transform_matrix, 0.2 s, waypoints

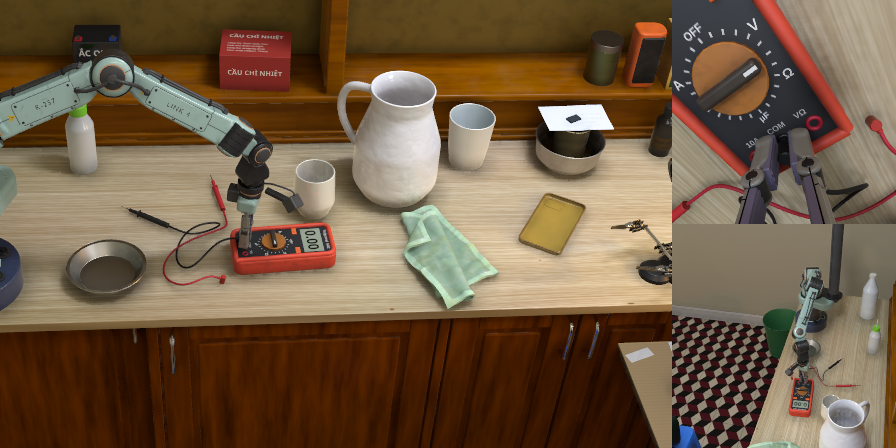R 428 207 56, -8 -1 -100, 8 -100 0, 8. Camera 893 -1232 1368, -16 75 -64, 97 25 5
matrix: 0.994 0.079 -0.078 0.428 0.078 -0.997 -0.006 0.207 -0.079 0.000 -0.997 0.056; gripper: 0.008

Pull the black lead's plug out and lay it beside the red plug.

matrix: 0.995 0.078 -0.068 0.384 0.078 -0.997 -0.007 0.175 -0.068 0.002 -0.998 0.056; gripper: 0.000
